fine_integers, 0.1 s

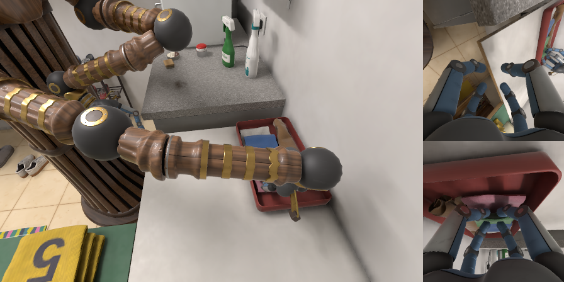R 883 -46 864, -18 50 -85, -87 33 38, 29, tips 0 -24 179, 24 0 179, 0 24 179, -24 0 179. L 345 -54 885, 67 6 -74, 46 75 47, 53, tips 0 37 179, 37 0 179, 0 -36 179, -37 0 179. Base. Camera 834 -444 1419, -26 62 -74, 94 33 -5
88346,-4564,86354,-15593,24624,8134,2885,0,-2433,17876,2423,-21,17928,39,2412,17898,-2424,-7,17925,34488,-5379,88504,8310,23007,3972,5346,0,3675,17916,3678,-2,17865,28,-3632,17905,-3661,-11,17905,0,0,0

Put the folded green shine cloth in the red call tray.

88494,-4814,86393,-15624,24677,8049,2815,0,-2333,17876,2397,-43,17933,62,2437,17894,-2382,-41,17946,34488,-5380,88505,8309,23006,3972,5326,0,3676,17912,3690,-2,17860,28,-3591,17900,-3672,-10,17900,-17,-1,-1
